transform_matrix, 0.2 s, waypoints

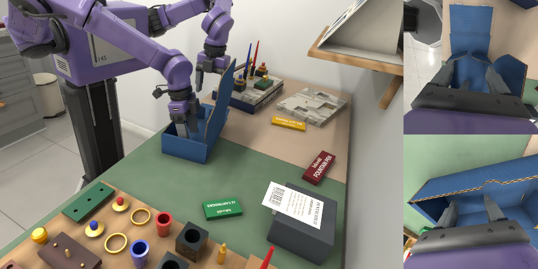R 557 -53 39, 24 8 -97, -33 94 0, 60. L 515 92 126, 0 0 -100, 97 22 0, 74. Base. Camera 950 -530 466, -49 67 -57, 77 63 8
right matrix: -0.912 -0.333 0.241 0.557 -0.323 0.943 0.081 -0.053 -0.254 -0.004 -0.967 0.039; gripper: 0.060
left matrix: -0.225 0.974 -0.003 0.515 0.974 0.225 0.001 0.092 0.002 -0.003 -1.000 0.126; gripper: 0.074
base: 0.000 0.000 0.000

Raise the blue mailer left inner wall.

right matrix: -0.911 -0.333 0.243 0.556 -0.322 0.943 0.085 -0.053 -0.258 -0.001 -0.966 0.013
left matrix: -0.246 0.969 -0.004 0.515 0.969 0.246 -0.002 0.093 -0.001 -0.005 -1.000 0.125
